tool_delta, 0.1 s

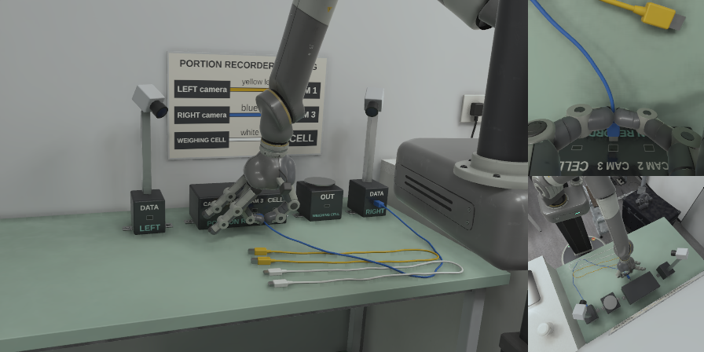R 12 391 1100, -9 97 21, -95 -3 -30, 0, tips 0 -15 158, 30 118 163, 0 7 160, -30 121 160. Camera 1225, 1 25 97, 100 -4 0

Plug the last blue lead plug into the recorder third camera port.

R493501498499501500500t500504498i500502499m500492496r500503497
